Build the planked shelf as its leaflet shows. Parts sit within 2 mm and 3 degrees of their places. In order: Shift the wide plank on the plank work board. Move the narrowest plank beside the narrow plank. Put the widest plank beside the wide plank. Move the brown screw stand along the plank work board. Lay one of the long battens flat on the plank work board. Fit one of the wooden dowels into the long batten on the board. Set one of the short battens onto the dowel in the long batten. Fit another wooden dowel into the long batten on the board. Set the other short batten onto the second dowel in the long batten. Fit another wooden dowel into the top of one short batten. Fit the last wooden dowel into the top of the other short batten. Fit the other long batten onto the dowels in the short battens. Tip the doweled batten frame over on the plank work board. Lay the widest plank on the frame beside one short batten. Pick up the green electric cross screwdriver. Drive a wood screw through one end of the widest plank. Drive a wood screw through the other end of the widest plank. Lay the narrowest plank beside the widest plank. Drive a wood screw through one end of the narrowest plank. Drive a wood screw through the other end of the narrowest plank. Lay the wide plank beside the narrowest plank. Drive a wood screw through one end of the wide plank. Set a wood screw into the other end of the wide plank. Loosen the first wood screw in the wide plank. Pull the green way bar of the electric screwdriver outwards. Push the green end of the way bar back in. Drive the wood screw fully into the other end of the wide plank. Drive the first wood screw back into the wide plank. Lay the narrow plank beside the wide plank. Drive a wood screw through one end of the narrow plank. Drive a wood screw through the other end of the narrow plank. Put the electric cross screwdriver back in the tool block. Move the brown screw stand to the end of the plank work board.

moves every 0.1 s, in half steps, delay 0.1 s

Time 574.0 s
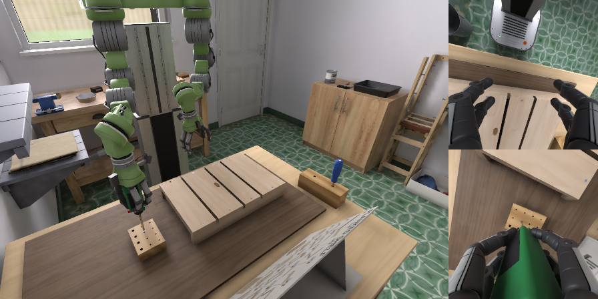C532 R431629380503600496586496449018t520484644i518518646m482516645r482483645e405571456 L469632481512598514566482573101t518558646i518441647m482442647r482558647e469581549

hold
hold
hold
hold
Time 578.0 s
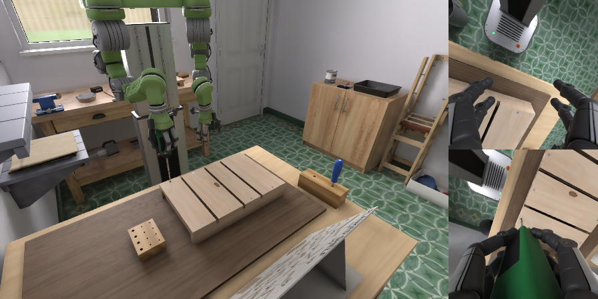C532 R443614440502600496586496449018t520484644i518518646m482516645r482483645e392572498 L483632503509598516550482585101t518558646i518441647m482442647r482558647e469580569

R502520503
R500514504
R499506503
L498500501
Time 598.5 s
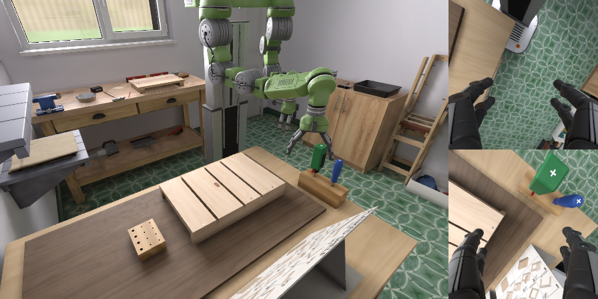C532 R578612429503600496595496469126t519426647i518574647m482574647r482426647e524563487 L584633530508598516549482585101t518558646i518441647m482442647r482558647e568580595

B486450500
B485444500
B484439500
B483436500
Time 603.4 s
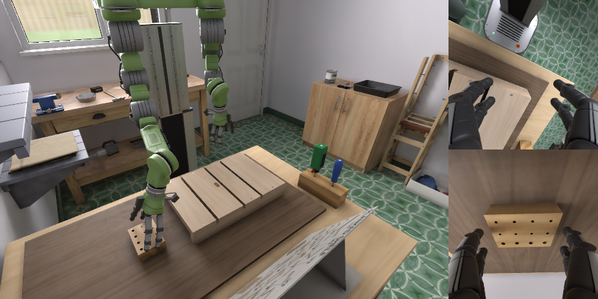C532 R433657378467592476558500419126t519426647i518574647m482574647r482426647e422586462 L499632498508598516549482585101t518558646i518441647m482442647r482558647e485580564

R504532502
R504538502
R503532501498502501500
R499520503
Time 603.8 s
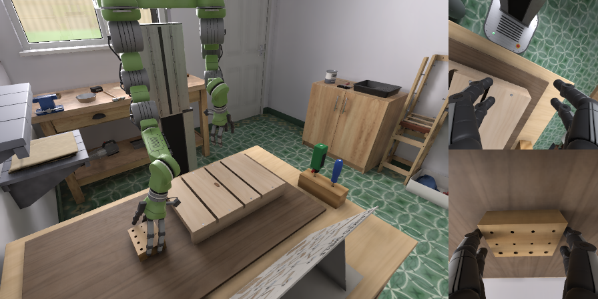C532 R434663378467591476558500419126t519426647i518574647m482574647r482426647e423586460 L499632498508598516549482585101t518558646i518441647m482442647r482558647e485580564

R499506503500500500500
hold
hold
Rt500504500i500497500m500497500r500503500
Rt500506500i500495500m500495500r500505500
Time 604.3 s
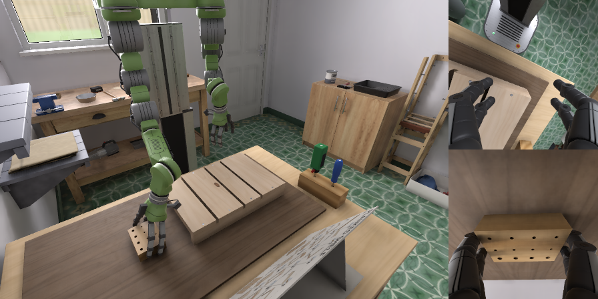C532 R434665378467591477558500418126t519426647i518574647m482574647r482426647e423586460 L499632498508598516549482585101t518558646i518441647m482442647r482558647e485580564

Ri500501500
Rt500504499m500496499r500503499
Rt500503500i500502500m500496500r500503500
Rt500503500m500496500r500504500
Rt500498500m500501500r500504500
Rt500507502i500488504m500487503r500511502
Rt500528503i500456506m500456501r500541502
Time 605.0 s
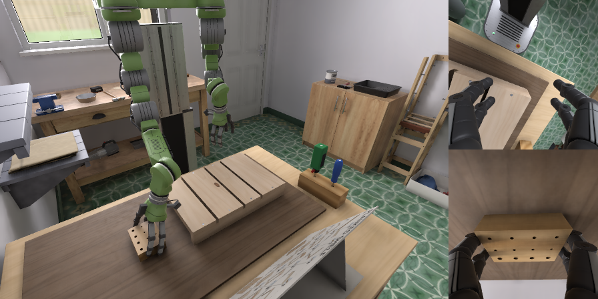C532 R434665378467591477558500418126t519432646i518574647m482568646r482434647e423586460 L499632498508598516549482585101t518558646i518441647m482442647r482558647e485580564

Rt500548499i500429497m500430490r500568491
Rt500554496i500423491m500422483r500578484
Ri500427491r500578483
Rr500577483
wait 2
R501476502
R493454499
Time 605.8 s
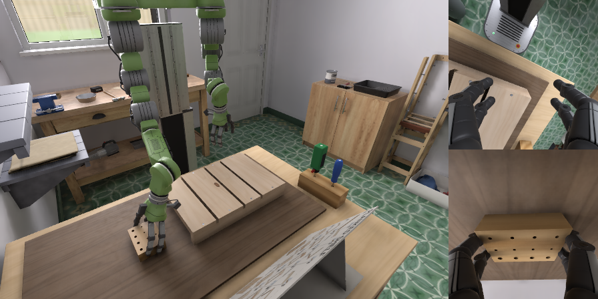C532 R434665378467591477558500418114t519436647i518566648m482565647r482437647e423586460 L499632498508598516549482585101t518558646i518441647m482442647r482558647e485580564

R464444489
R427456482499500498500
R398472475501502497500
R385484471501502497500
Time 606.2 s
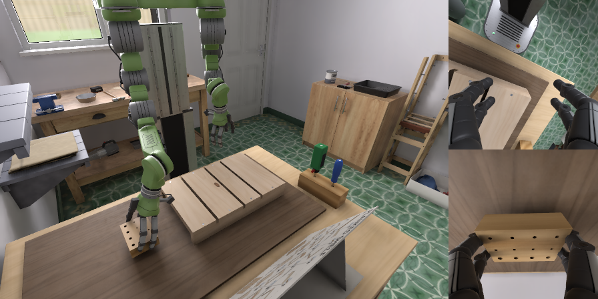C532 R427657376467592476558500418114t519436647i518566648m482565647r482437647e420586462 L500632498508598516549482585101t518558646i518441647m482442647r482558647e485580564

R378490473
R378492475
R378492480
R377492482
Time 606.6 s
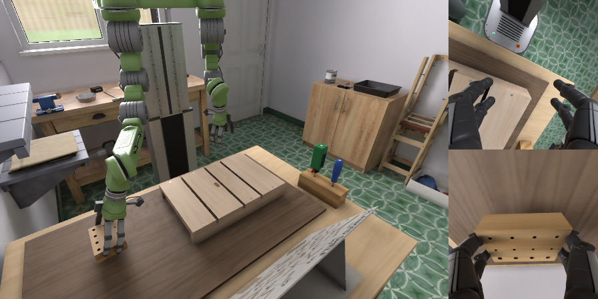C532 R403655370469592477557499418114t519436647i518566648m482565647r482437647e411586460 L499632498508598516549482585101t518558646i518441647m482442647r482558647e485580564

R376494488
R378500491
R386508494498500504500
R398514494
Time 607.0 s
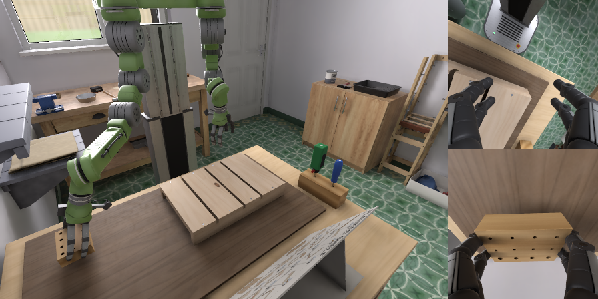C532 R378655367469592477557499418114t519436647i518566648m482565647r482437647e403585458 L499632498508598516549482585101t518558646i518441647m482442647r482558647e485580564

R428530499
R461538499499502503500
R486540503
R498528501
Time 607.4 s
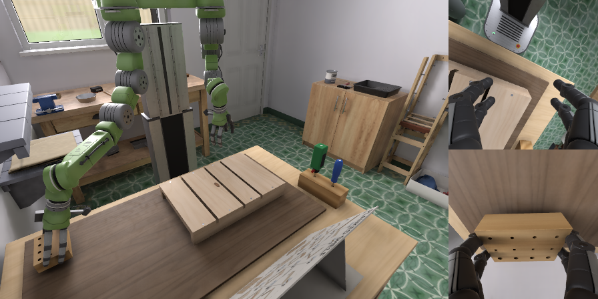C532 R362661366467592477557500418114t519436647i518566648m482565647r482437647e398586454 L499632498508598516549482585101t518558646i518441647m482442647r482558647e485580564

R502514503
Ri500428492
hold
hold
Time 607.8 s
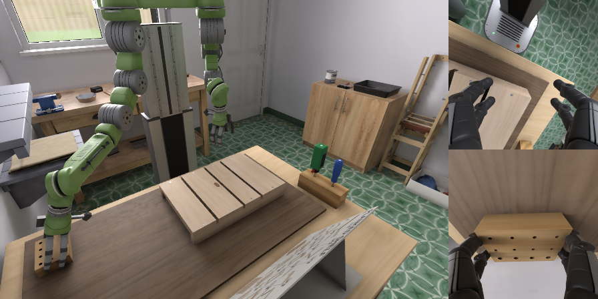C532 R361665366467591477557500418114t519436647i518566648m482565647r482437647e397586453 L499632498508598516549482585101t518558646i518441647m482442647r482558647e485580564

R501500502t500540500i500444500m500438494r500560494
Rt500514502i500481504m500478503r500521503
Rt500499500i500500501m500501500r500500501
Ri500501501m500501500r500499500
Rt500499500i500500501m500502500r500499500
Rt500499501m500502501r500499501
Rt500495501m500504501r500496501
Rt500495500i500499500m500504500r500495500
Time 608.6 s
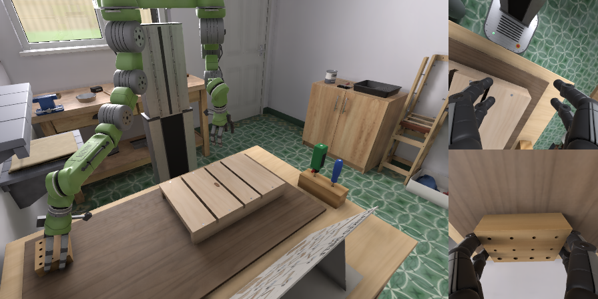C532 R361665366467591477557500418124t519431646i518572647m482569647r482433647e397586453 L499632498508598516549482585101t518558646i518441647m482442647r482558647e485580564

Rt500496500i500501500
Ri500502500r500498499
Ri500503499
Rt499501500
hold
Rt499502500
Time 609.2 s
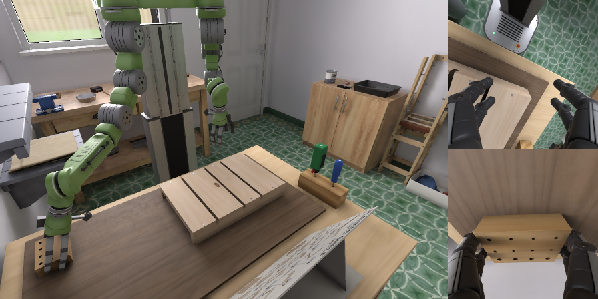C532 R361665366467591477557500418126t518426646i518574646m482573647r482427647e397586453 L499632498508598516549482585101t518558646i518441647m482442647r482558647e485580564

Rt500501500
R499496503m500501500r500499500
R499484503
R501472502m500501500
R501460502e503502510
R502458503e502502508
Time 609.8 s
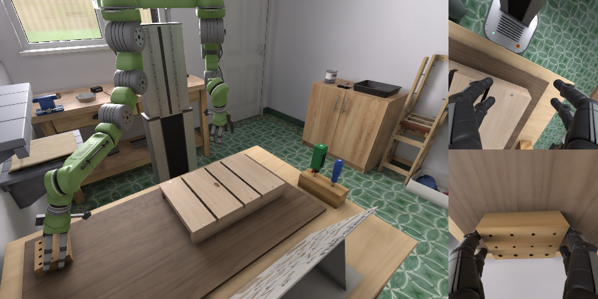C532 R361663366467591477557500418126t518427646i518574646m482574647r482426647e398586454 L499632498508598516549482585101t518558646i518441647m482442647r482558647e485580564

R500462504
R501468502
R499482503
hold
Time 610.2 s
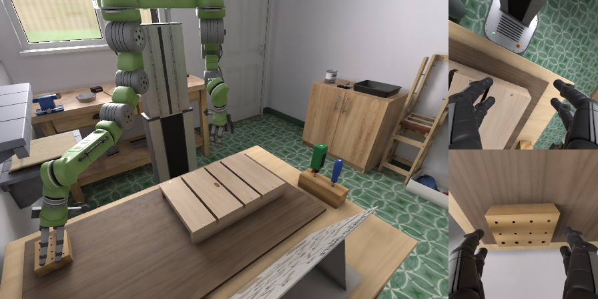C532 R361656366467591477557500418126t518427646i518574646m482574647r482426647e398586455 L499632498508598516549482585101t518558646i518441647m482442647r482558647e485580564

hold
hold
hold
hold
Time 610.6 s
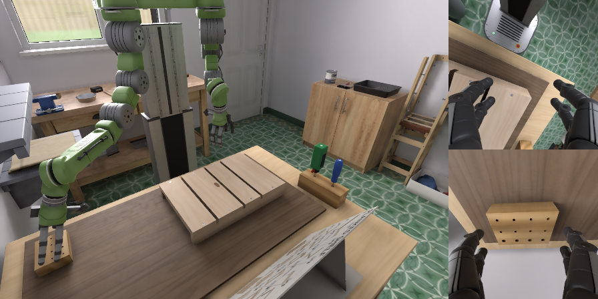C532 R361655366467591477557500418126t518427646i518574646m482574647r482426647e398585455 L499632498508598516549482585101t518558646i518441647m482442647r482558647e485580564

hold
hold
hold
hold
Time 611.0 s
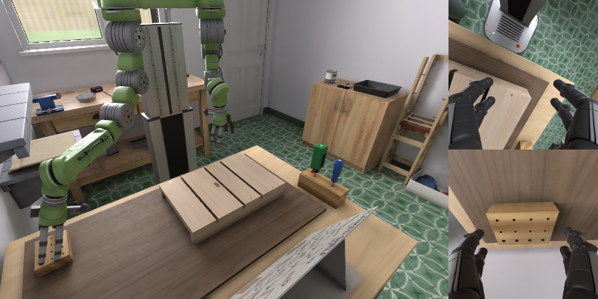C532 R361655366467591477557500418126t518427646i518574646m482574647r482426647e398585455 L499632498508598516549482585101t518558646i518441647m482442647r482558647e485580564

done
